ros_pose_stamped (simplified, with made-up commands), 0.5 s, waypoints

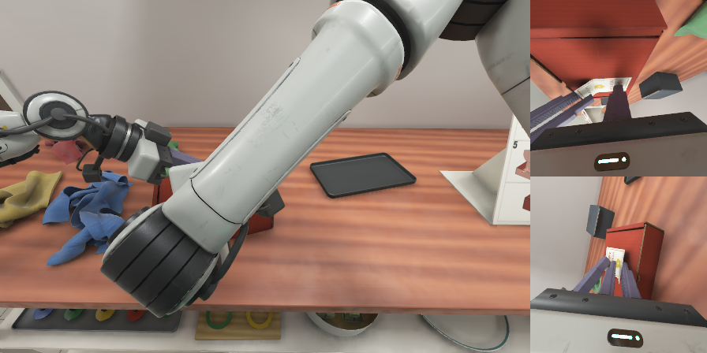R 460 -22 99, 80 -17 -57, -58 0 -81, 13. L 534 -20 94, 15 -73 -66, 98 19 1, 0. Base. Camera 151 -24 394, 74 -21 -64, -28 -96 0
right_pose: {position: {x: 0.4599, y: -0.0219, z: 0.0987}, orientation: {x: -0.599, y: 0.654, z: -0.376, w: 0.267}}
right_gripper: {position: 0.0132}
left_pose: {position: {x: 0.5335, y: -0.0201, z: 0.0942}, orientation: {x: 0.580, y: 0.704, z: -0.257, w: 0.319}}
left_gripper: {position: 0.0000}
base: {forward: 0.0000, left: 0.0000, turn_left: 0.000}

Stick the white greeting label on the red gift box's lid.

right_pose: {position: {x: 0.4373, y: -0.0172, z: 0.1028}, orientation: {x: -0.600, y: 0.655, z: -0.375, w: 0.267}}
left_pose: {position: {x: 0.5290, y: -0.0187, z: 0.0983}, orientation: {x: 0.582, y: 0.705, z: -0.257, w: 0.315}}
